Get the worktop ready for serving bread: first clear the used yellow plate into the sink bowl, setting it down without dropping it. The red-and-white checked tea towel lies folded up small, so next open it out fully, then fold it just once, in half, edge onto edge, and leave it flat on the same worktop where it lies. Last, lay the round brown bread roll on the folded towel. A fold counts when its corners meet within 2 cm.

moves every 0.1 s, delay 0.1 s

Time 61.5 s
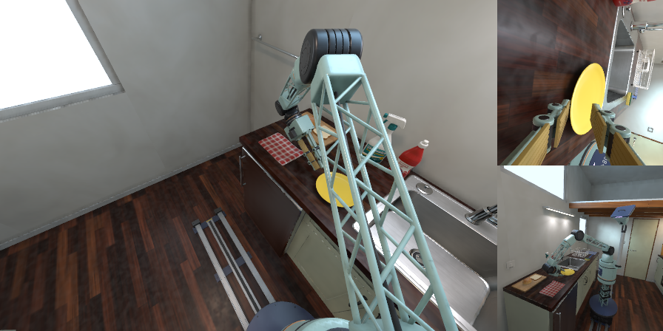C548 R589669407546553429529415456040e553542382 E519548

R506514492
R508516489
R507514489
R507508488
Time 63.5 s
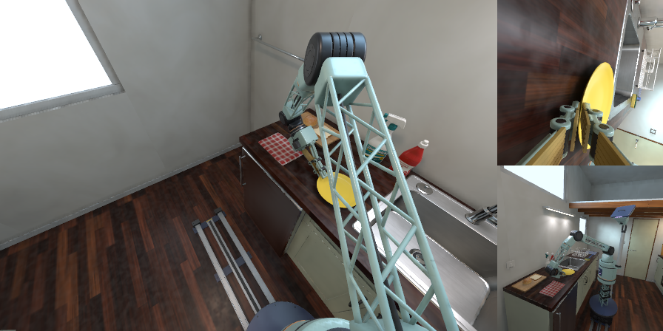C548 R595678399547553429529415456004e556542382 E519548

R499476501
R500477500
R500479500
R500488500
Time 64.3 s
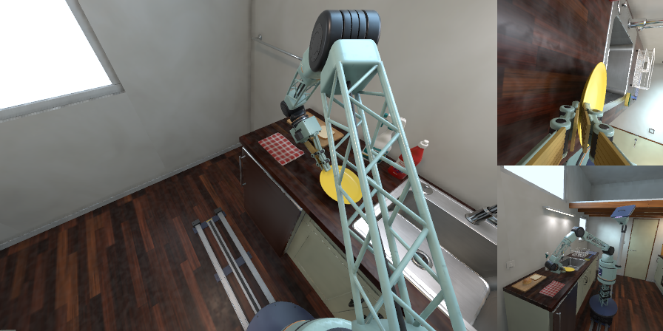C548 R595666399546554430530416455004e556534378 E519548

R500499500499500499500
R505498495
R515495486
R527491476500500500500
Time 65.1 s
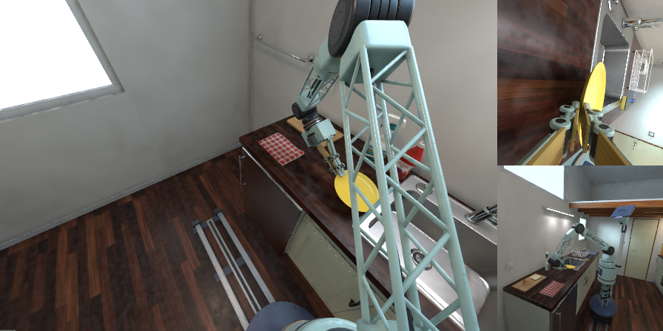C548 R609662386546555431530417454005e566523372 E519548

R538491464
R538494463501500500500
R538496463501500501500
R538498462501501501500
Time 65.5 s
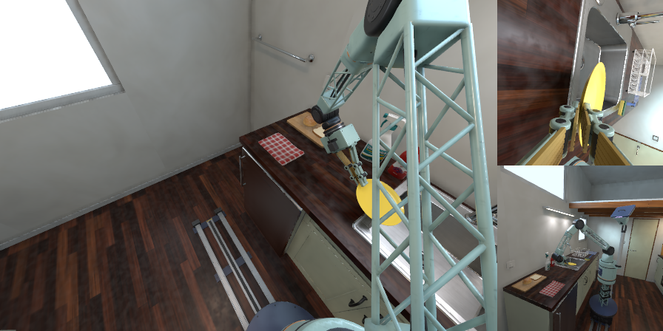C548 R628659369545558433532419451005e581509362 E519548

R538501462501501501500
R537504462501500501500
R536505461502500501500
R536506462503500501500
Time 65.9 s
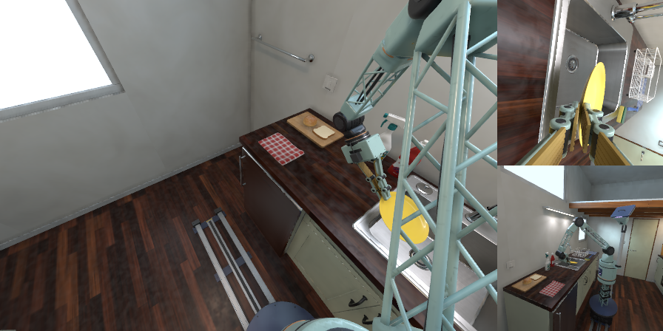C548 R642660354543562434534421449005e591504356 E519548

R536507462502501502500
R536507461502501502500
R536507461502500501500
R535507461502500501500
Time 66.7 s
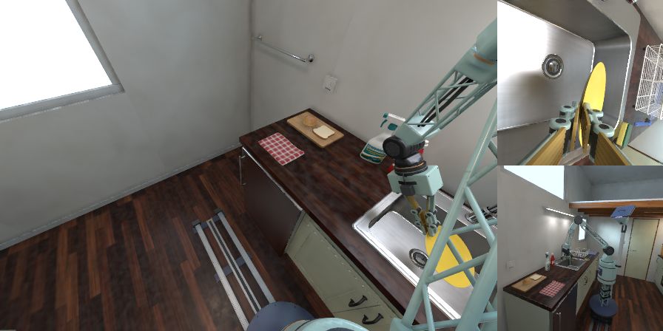C548 R673669320539571441539430441005e623497336 E519548

R520529474503500502500
R517531477503500502500
R515532478504501502500
R514533479504500502500
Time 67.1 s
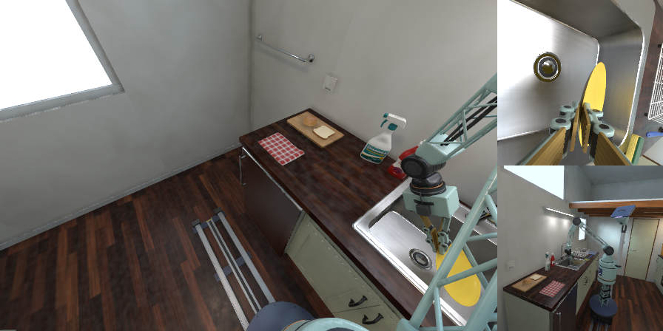C548 R681681309536576445542435437004e637503333 E519548

R513532481503500502500
R509529484502500501500
R506527489501500501500
R503525494
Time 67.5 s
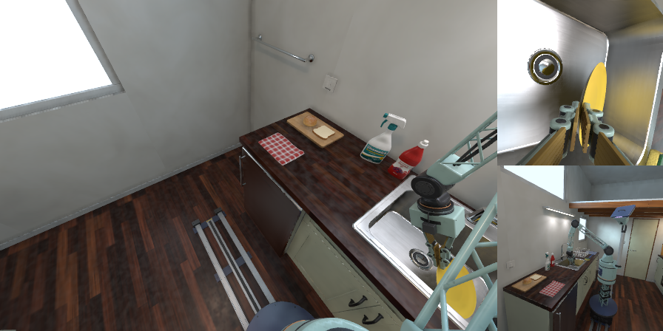C548 R686694302534579449544439434004e646510331 E519548

R502523498
R499521502
R496520505
R495520508
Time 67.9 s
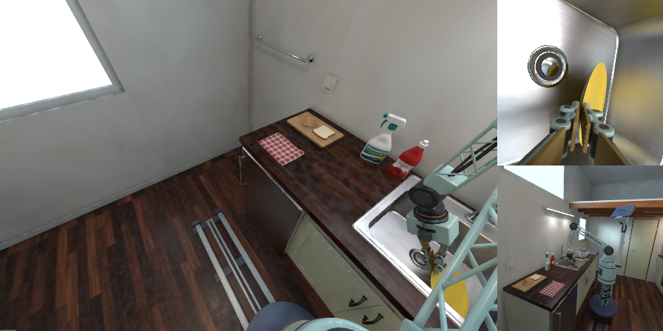C548 R687704300533579449544439434004e651519335 E519548

R496519508501500500500
R496518507
R496517506
R496516505
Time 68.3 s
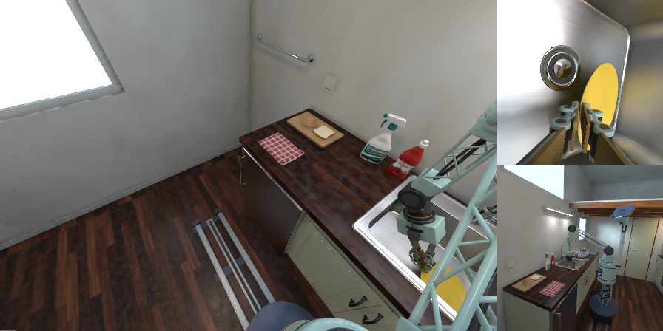C548 R685712303533579448543439434004e651528340 E519548

R497516505
R498515504
R498513503
R499509502
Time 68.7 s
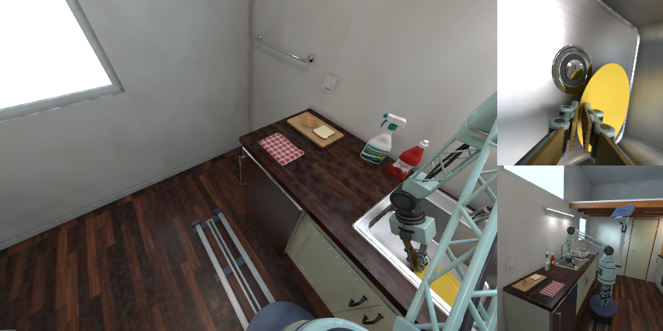C548 R684720305534578448543438435008e652536345 E519548

hold
hold
R500500500
hold
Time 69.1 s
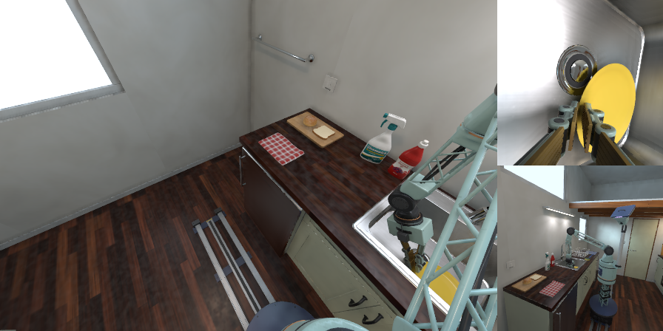C548 R683721306534579448543438434008e652537346 E519548

R501499499503500502513
R502497497504500503500
R501494498507500505520
R498492502512500508500
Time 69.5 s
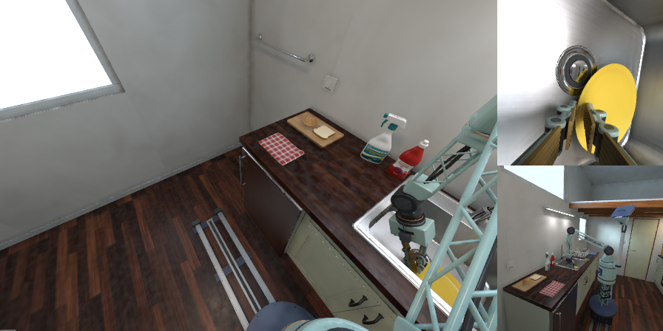C548 R684720305532581451544442432025e654532341 E519548

R496485506514500509504
R495475507513500509500
R494464510511500508506
R492455511511500508500
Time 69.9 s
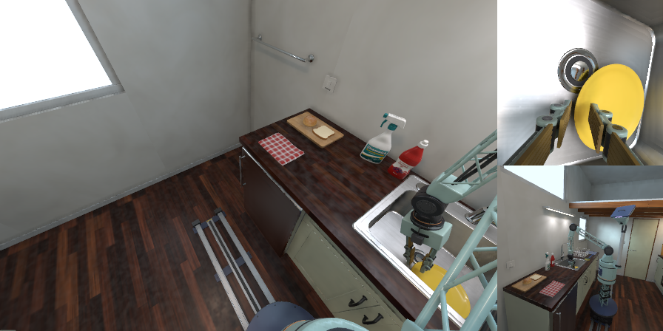C548 R682714307524590465550457424033e656520330 E519548

R492453512511501508505
R493457511510501507500
R494462510508500507505
R493464510507500506500
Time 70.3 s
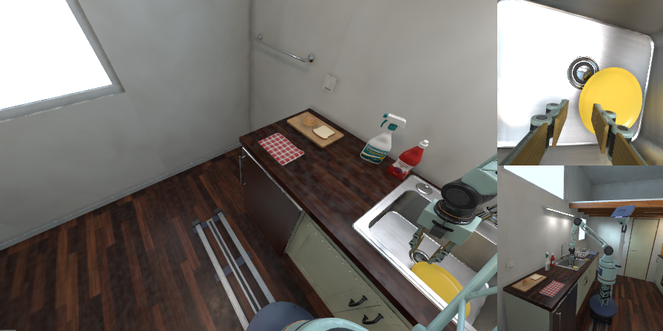C548 R679693312514597480553476419047e648494311 E519548

R492463510506501505500
R492463511506501505504
R490462513506500506500
R488462515506500506503
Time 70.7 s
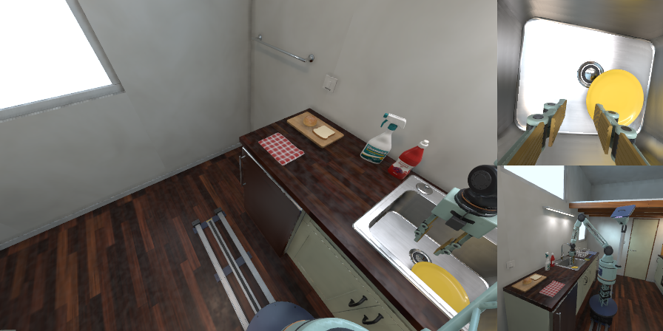C548 R676679316509599488554485417053e642483303 E519548

R482462520506500505500
R476464526506500505500
R469469531505500505500
R466477534
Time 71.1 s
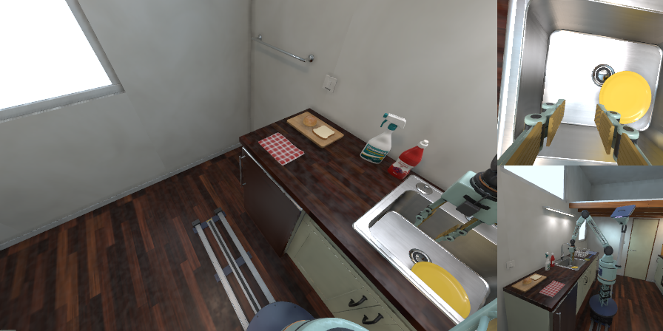C548 R669663324504600497555495416056e630471295 E519548

R462485536502500503500
R460491537
R460494537
R459495537
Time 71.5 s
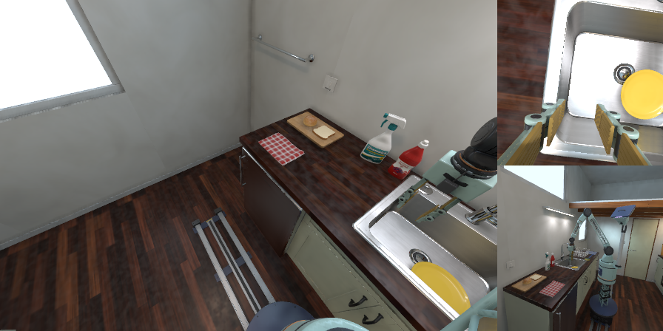C548 R652655341502600499555498416056e614466300 E519548

R459495537
R459496537
R459496537
R458496537
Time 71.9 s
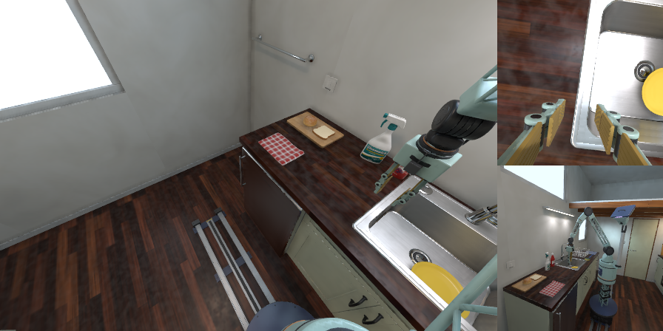C548 R638653354502600499555498416056e605466306 E519548

R459495537
R459495537
R459496536
R459496537
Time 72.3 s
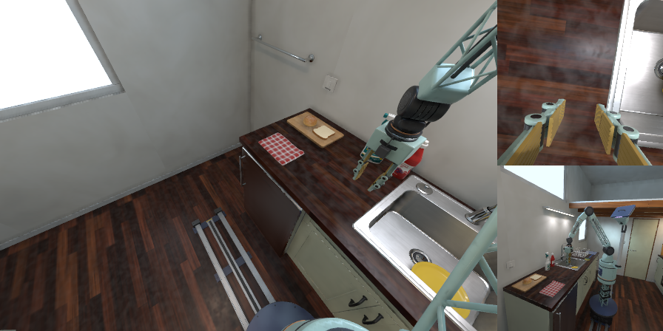C548 R619650372502600499555498416056e591467315 E519548

R459497538
R459498538
R460501538
R460503538
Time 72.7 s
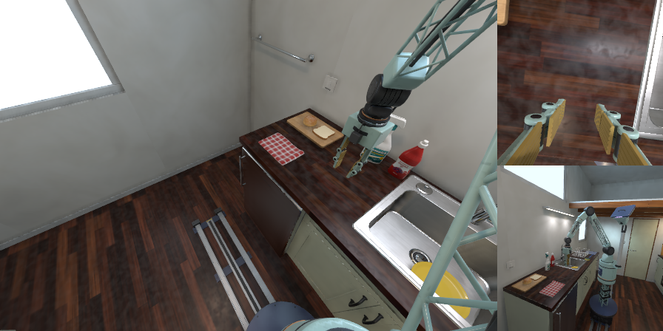C548 R602649388502600499555498416056e581470323 E519548

R461506539
R462508539
R463512540
R464515540
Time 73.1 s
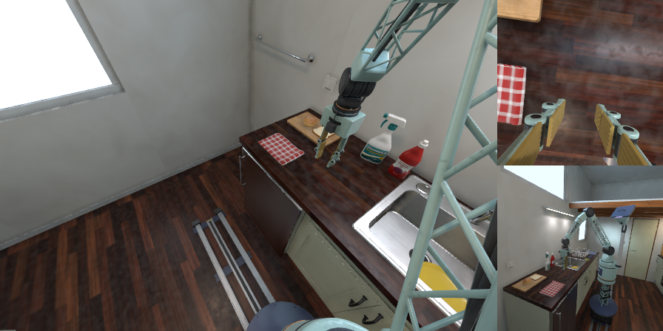C548 R586652404501600499555498416056e572476333 E519548

R466519539
R467521540
R468522539
R469522538
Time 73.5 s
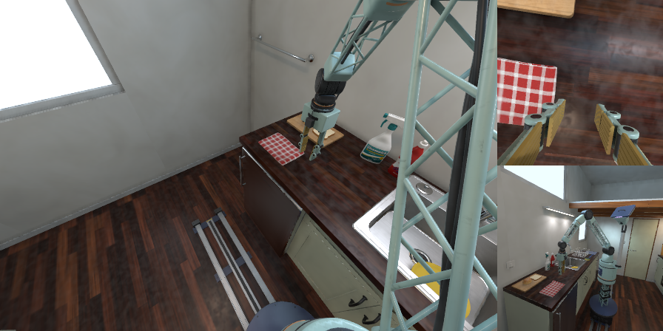C548 R573659420501600498555498416056e565487346 E519548

R473520534
R477517527
R485510517
R493504507
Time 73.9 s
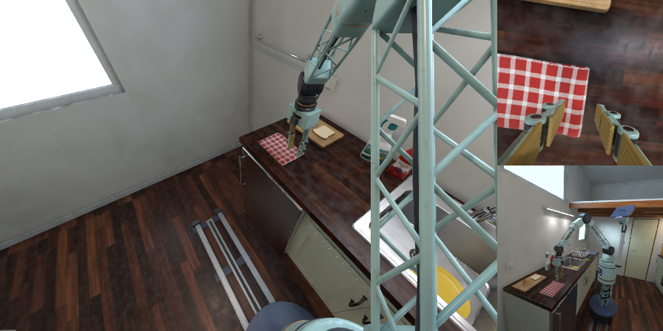C548 R563666432501600498555498416056e560495354 E519548

hold
hold
R500508501
R501516502
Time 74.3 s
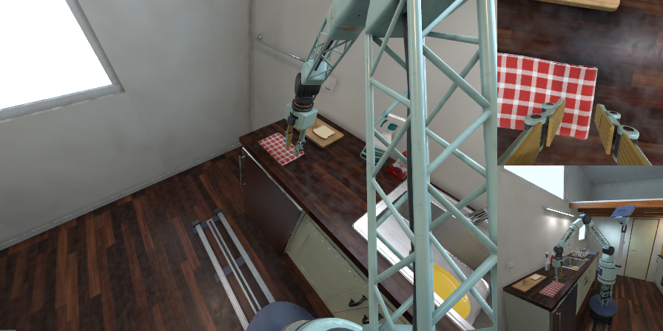C548 R561668435500600500555500416056e559497355 E519548

R501522503
R500520502
R500515501
R500511500
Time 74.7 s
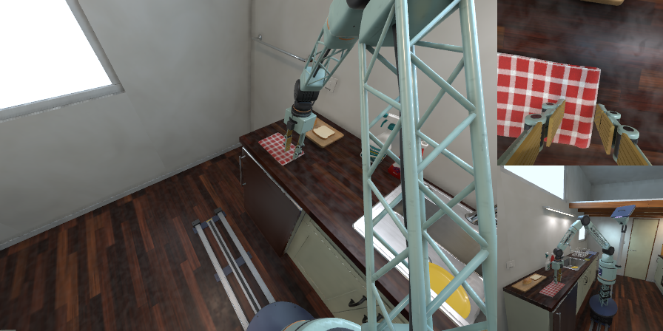C548 R562676435500600499555500416056e560502359 E519548

R500505500
hold
R500500500
hold
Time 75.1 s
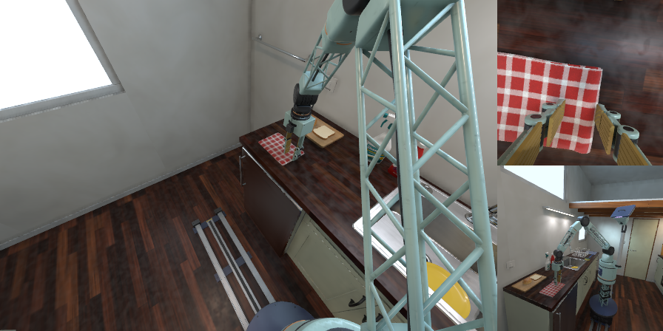C548 R562678435500600500555500416056e560503360 E519548

R500500500500500500488
hold
hold
hold
R500500500500500500486
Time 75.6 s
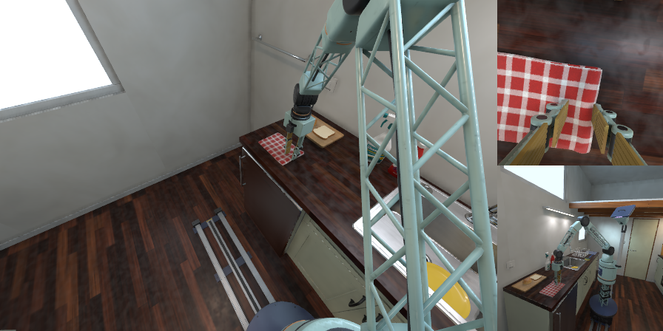C548 R562678435500600500555500416044e560503360 E519548

hold
R500501500
hold
R500500500500500500490
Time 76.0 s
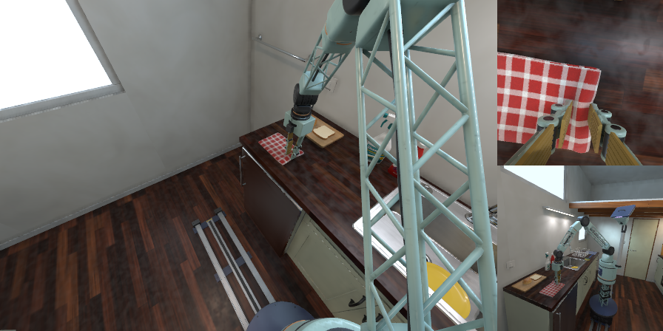C548 R562678435500600500555500416030e560503360 E519548

R500500500500500500490
R500501500500500500492
hold
hold
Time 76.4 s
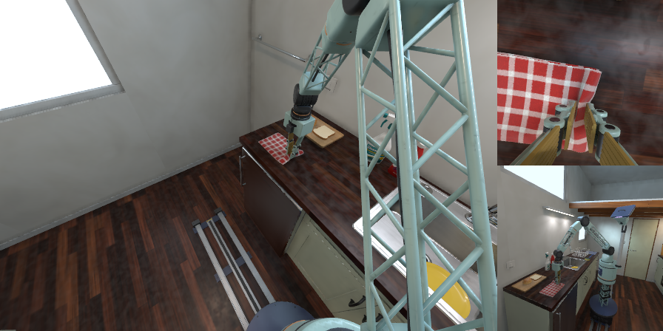C548 R562678435500600500555500416014e560503360 E519548

hold
R500500500500500500493
R500500500500500500493
R500501500
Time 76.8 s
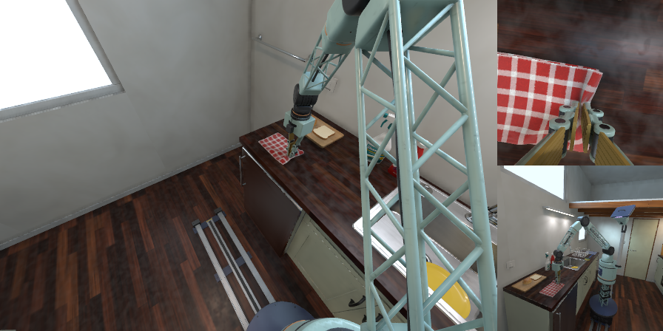C548 R562678435500600500555500416005e560503360 E519548

R500501501500500500495
hold
R500500500
hold
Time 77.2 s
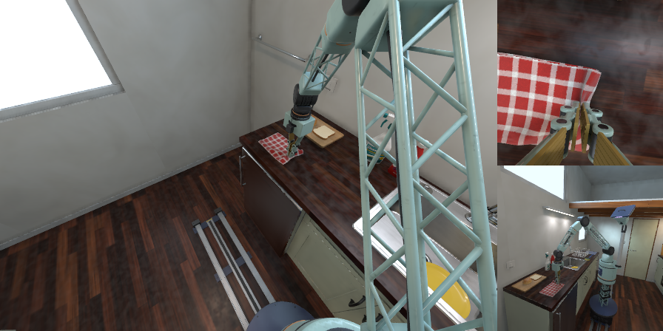C548 R562679435500600500555500416002e560503360 E519548

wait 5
R500500500500500500512
R500499500500500500526
hold
hold
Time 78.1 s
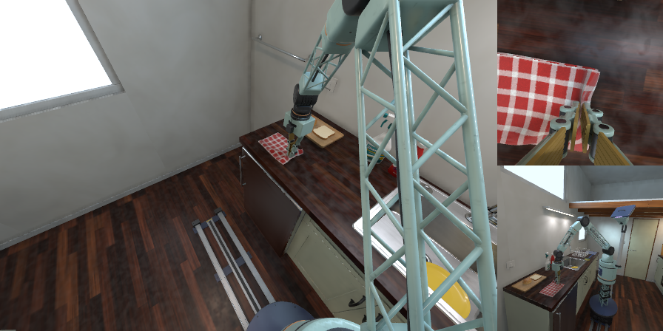C548 R562678435500600500555500416016e560503360 E519548

R500500500
R500500500500500500515
R500499499
hold
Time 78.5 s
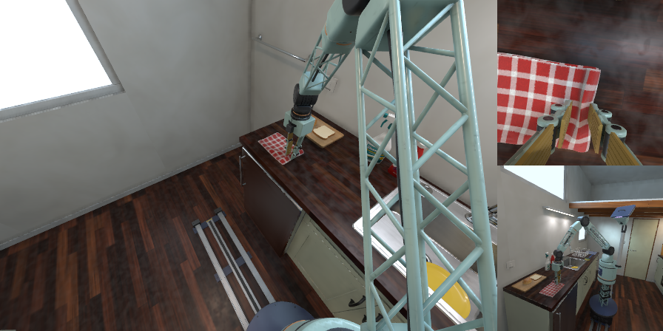C548 R562678435500600500555500416037e560503360 E519548

hold
R500500500500500500515
hold
hold
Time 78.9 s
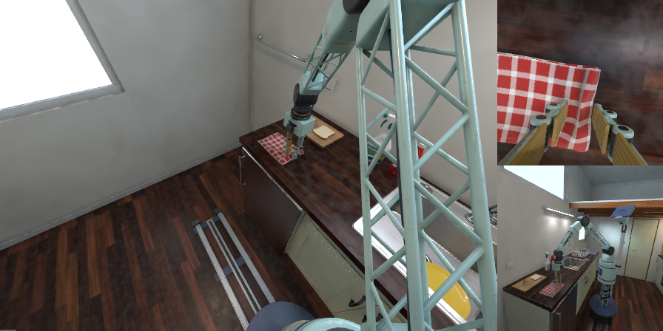C548 R562678435500600500555500416052e560503360 E519548

R501500500
R501500500500500500514
R501500498
R502500496
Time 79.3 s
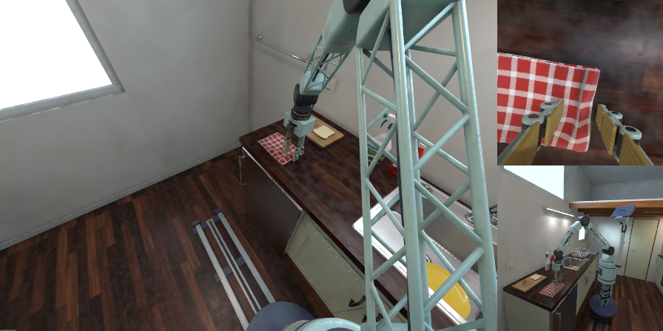C548 R562678435500600500555500416067e560503360 E519548

hold
hold
R500501500
hold
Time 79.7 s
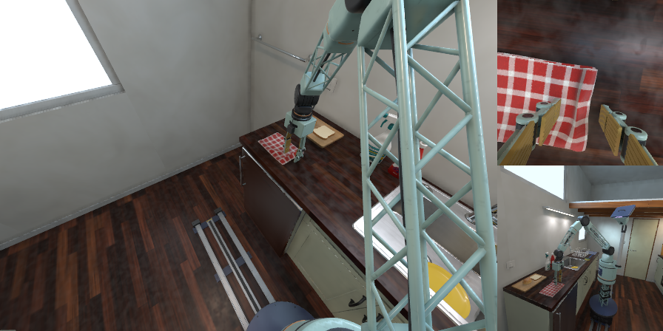C548 R563678434500600500555500416072e560502359 E519548

hold
hold
R500500500499500499500
R500501500498500499500
R500502500
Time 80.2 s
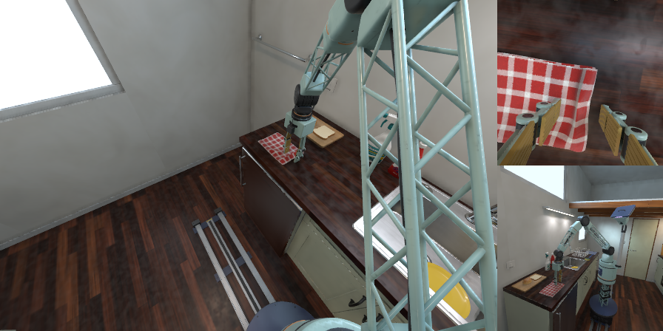C548 R563678434500600500555499416072e560502360 E519548

R500502501
hold
hold
hold
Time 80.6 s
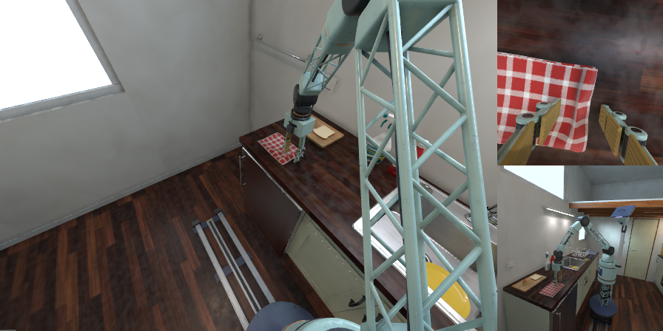C548 R562679434501600498555498416072e560503360 E519548

R499500502500500499489
R497500504500500499478
R496501506
R496501506499500500480
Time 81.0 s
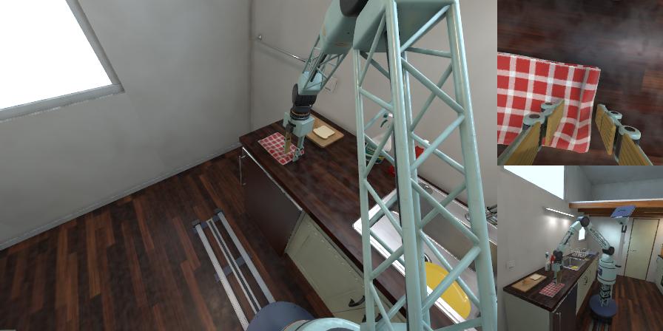C548 R562679435502600498555498416053e559504360 E519548

R496501505
R496501505499500500490
R497501505500500499490
R497501506500500500490
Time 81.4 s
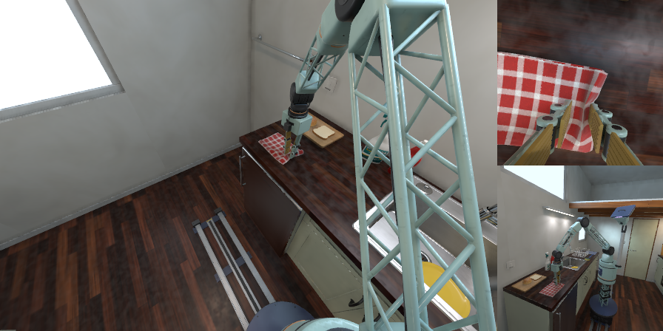C548 R560679438502600497555496416030e558506362 E519548

R496501505501500500490
R497502506501500501490
R497500505502500501490
R498500505502500501493
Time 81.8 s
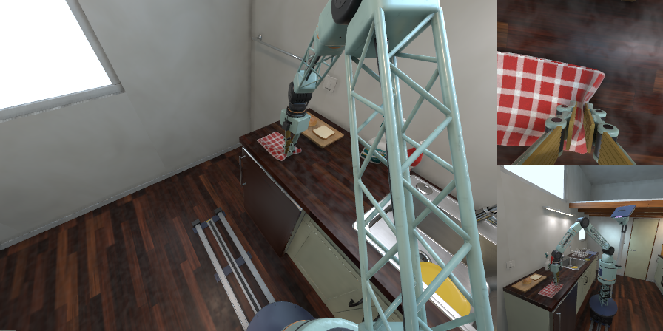C548 R559679440501600498555498416011e557507363 E519548

R497500504502500501494
R498501504
R499501502
hold
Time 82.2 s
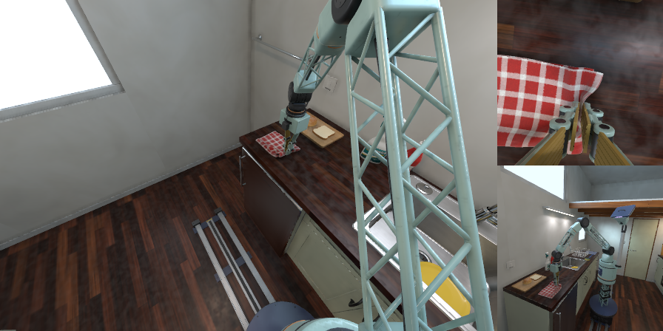C548 R558679441501600500555499416005e557507363 E519548

hold
R500501500500500501490
hold
R500501500500500500500
hold
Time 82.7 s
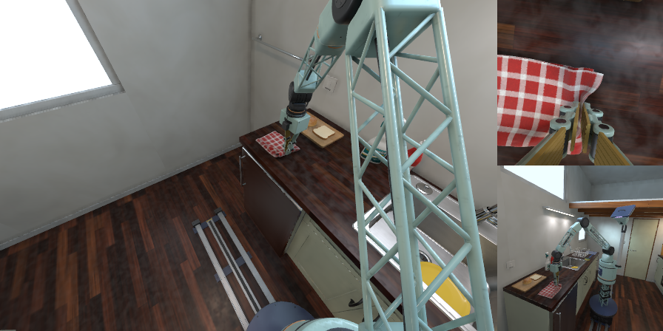C548 R558679441500600500555500416004e557507363 E519548

hold
R500488501
R499473502
R498461502
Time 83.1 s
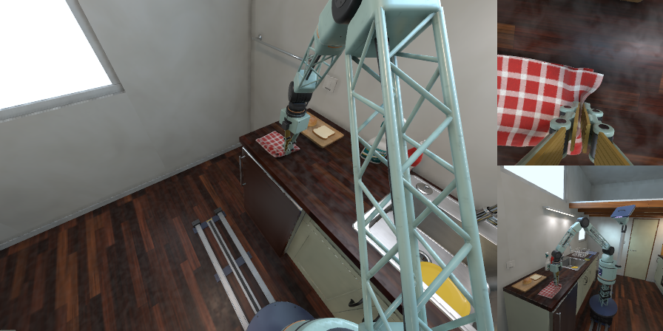C548 R558676442500600500555500416004e557503360 E519548

R498458502
R500456502
R503454501
R507453499
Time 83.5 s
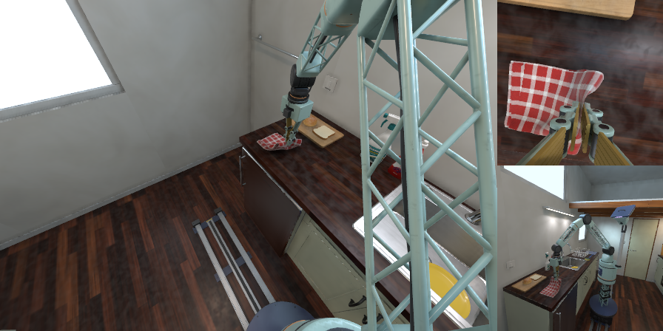C548 R557660442500600500555500416004e557496354 E519548

R511451497
R515451494
R517451493
R517451493
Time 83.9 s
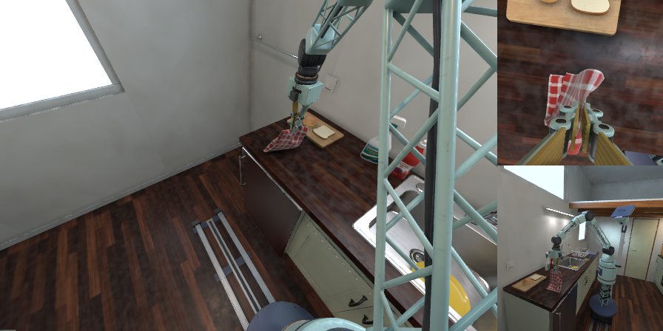C548 R562636441500600501555501416004e560483342 E519548

R518452492
R522456487
R527461481
R532471474
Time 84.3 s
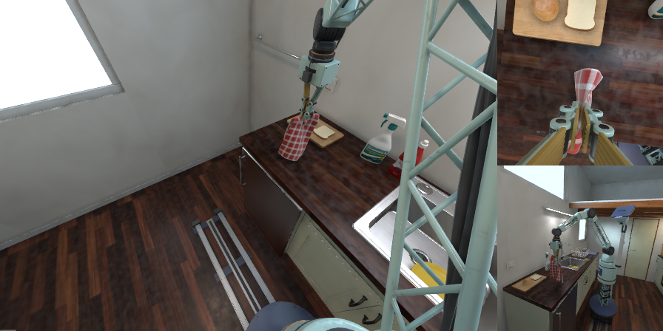C548 R570618437500600501555500416004e563476334 E519548

R535481468499500500500
R536491464
R536497462
R537500462
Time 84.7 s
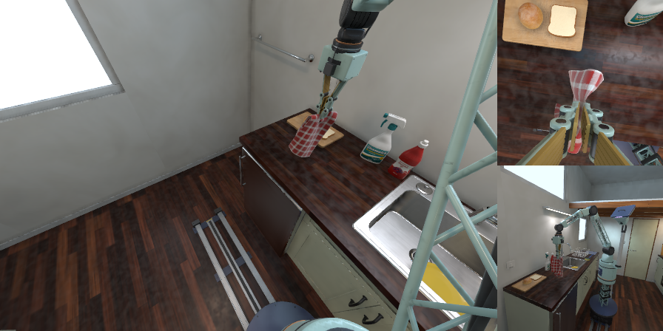C548 R586609422499600501555502416004e572465318 E519548

R537500461
R536500461
R536501461
R536501462
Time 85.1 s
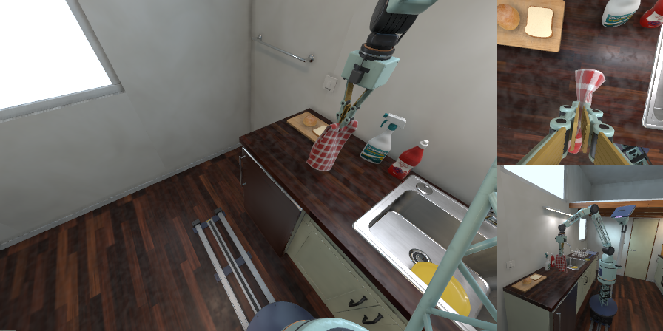C548 R601609406499600501555502416004e578460307 E519548

R537500461
R537500461
R537500461
R537500462
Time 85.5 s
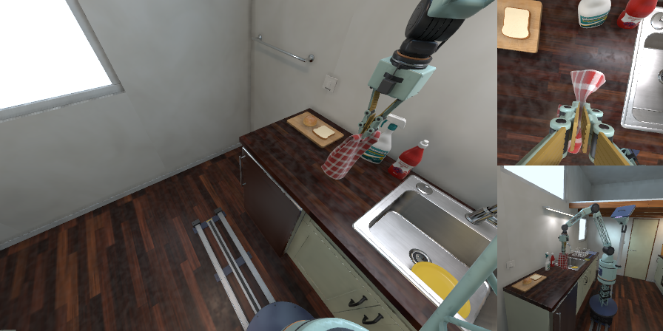C548 R615609391499600501555502416004e582456300 E519548

R536500462
R534501465
R529501470
R517501482
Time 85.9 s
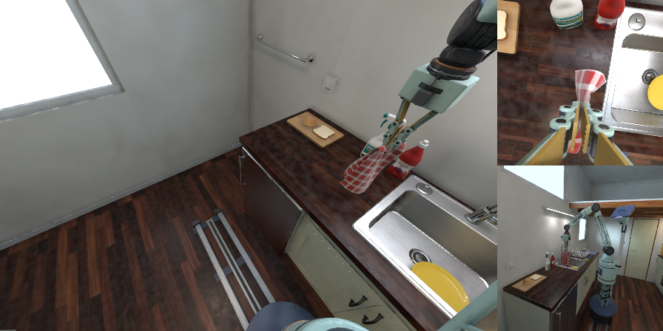C548 R632609374499600501555502416004e589453289 E519548

hold
hold
hold
hold
